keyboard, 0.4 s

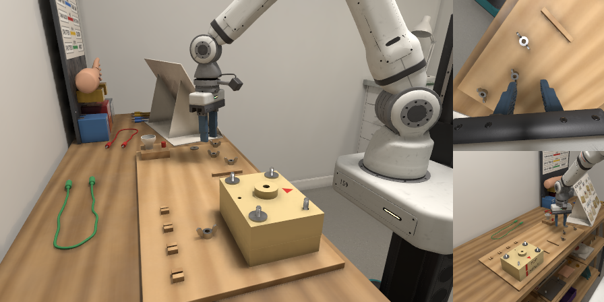R -50 241 766, 0 100 -1, -45 -1 -89, 37. Camera 328, 0 35 94, 100 0 0

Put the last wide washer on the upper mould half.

> a41 f14 w74 e12
